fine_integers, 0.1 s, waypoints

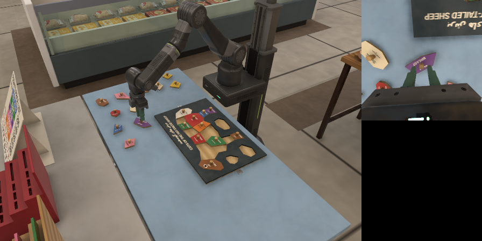R 664 85 53, 0 0 -100, -5 100 0, 28. Base. Camera 1014 1163 945, -36 -68 -64, -88 48 -1
66417,8534,5262,837,-31395,-31,2833,0,0,0

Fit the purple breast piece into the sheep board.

66400,8564,4830,594,-31396,-71,2833,17,-64,0
